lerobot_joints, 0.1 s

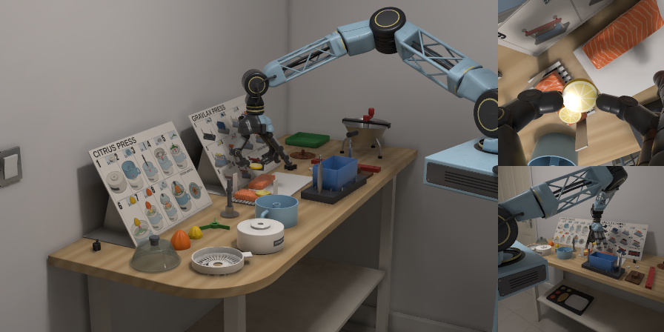R joints 15 66 59 81 122 -66 -20, 810 237 108, -1 0 -100, -32 -95 0, 39, tips 0 -34 158, 30 100 173, 0 29 160, -30 111 168. Torso joints 584. Base. Camera -857 1964 813, 67 -68 -28, -71 -70 0
{"j1.pos": 14.6, "j2.pos": 65.7, "j3.pos": 58.5, "j4.pos": 80.6, "j5.pos": 122.3, "j6.pos": -66.5, "j7.pos": -19.5, "grip.pos": 26, "thumb_x.pos": 0.0, "thumb_y.pos": -33.6, "thumb_z.pos": 157.6, "index_x.pos": 30.3, "index_y.pos": 100.3, "index_z.pos": 173.2, "middle_x.pos": 0.0, "middle_y.pos": 28.7, "middle_z.pos": 160.3, "ring_x.pos": -30.3, "ring_y.pos": 110.9, "ring_z.pos": 168.3, "t1.pos": 584.4, "forward.pos": 0.0, "left.pos": 0.0, "turn_left.pos": 0.0}

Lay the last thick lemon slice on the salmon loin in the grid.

{"j1.pos": 11.8, "j2.pos": 66.4, "j3.pos": 59.0, "j4.pos": 81.1, "j5.pos": 121.1, "j6.pos": -65.9, "j7.pos": -20.6, "grip.pos": 16, "thumb_x.pos": 0.0, "thumb_y.pos": -29.9, "thumb_z.pos": 156.3, "index_x.pos": 30.3, "index_y.pos": 99.9, "index_z.pos": 173.4, "middle_x.pos": 0.0, "middle_y.pos": 23.7, "middle_z.pos": 158.7, "ring_x.pos": -30.3, "ring_y.pos": 111.1, "ring_z.pos": 168.5, "t1.pos": 584.3, "forward.pos": 0.0, "left.pos": 0.0, "turn_left.pos": 0.0}
